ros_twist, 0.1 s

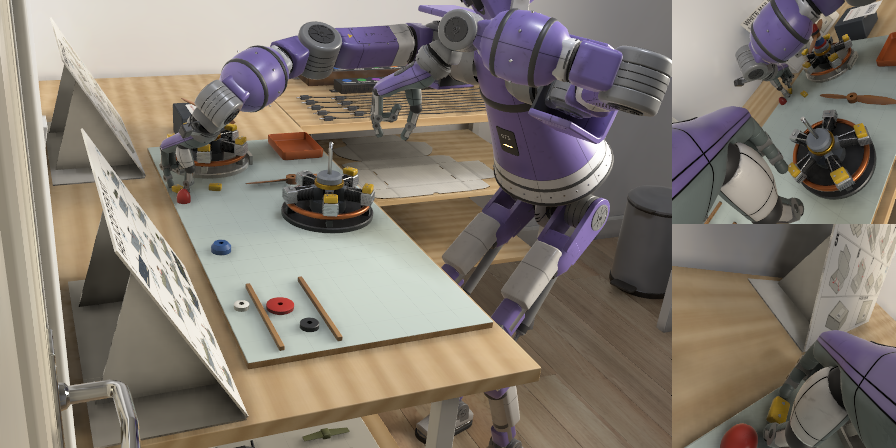R 706 -295 28, 0 0 -100, 22 -98 1, 18, tips 15 23 124, 15 70 126, 6 43 74, -10 40 66. L 462 70 214, 0 0 -100, -64 77 0, 18, tips 15 -25 125, 15 -70 126, 6 -44 74, -10 -40 66. Base. Camera 1420 1081 675, -58 -70 -43, -79 62 6

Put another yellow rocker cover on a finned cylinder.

right_twist: {linear: {x: 0.001, y: 0.002, z: -0.012}, angular: {x: 0.00, y: 0.00, z: 0.00}}
right_gripper: {position: 0.016}
right_thumb: {thumb_x: 0.001, thumb_y: 0.031, thumb_z: 0.000}
right_index: {index_x: 0.001, index_y: -0.032, index_z: 0.000}
right_middle: {middle_x: 0.000, middle_y: 0.000, middle_z: 0.000}
right_ring: {ring_x: 0.000, ring_y: 0.000, ring_z: 0.000}
left_twist: {linear: {x: 0.000, y: 0.000, z: 0.000}, angular: {x: 0.00, y: 0.00, z: 0.00}}
left_gripper: {position: 0.017}
left_thumb: {thumb_x: 0.000, thumb_y: 0.000, thumb_z: 0.000}
left_index: {index_x: 0.000, index_y: 0.000, index_z: 0.000}
left_middle: {middle_x: 0.000, middle_y: 0.000, middle_z: 0.000}
left_ring: {ring_x: 0.000, ring_y: 0.000, ring_z: 0.000}
cmd_vel: {linear: {x: 0.000, y: 0.000}, angular: {z: 0.00}}
